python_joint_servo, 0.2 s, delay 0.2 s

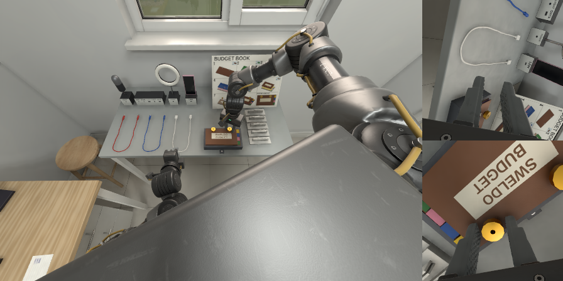R joints 86 40 -127 97 -51 -7 -160, 479 -336 60, 0 0 -100, 81 58 0, 31. L joints 15 7 -77 114 70 -59 -105, 439 -24 130, 75 -31 -58, 55 -19 82, 21. Torso joints 769. Base. Camera 110 -31 729, 45 -23 -86, -46 -89 0
right.servo_j([1.502, 0.693, -2.220, 1.687, -0.887, -0.126, -2.793])
right.gripper.move(0.031)
left.servo_j([0.258, 0.117, -1.352, 1.994, 1.225, -1.032, -1.829])
left.gripper.move(0.021)
torso.move(0.769)
base.move(0.000, 0.000, 0.000)

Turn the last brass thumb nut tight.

right.servo_j([1.507, 0.688, -2.232, 1.687, -0.879, -0.122, -2.880])
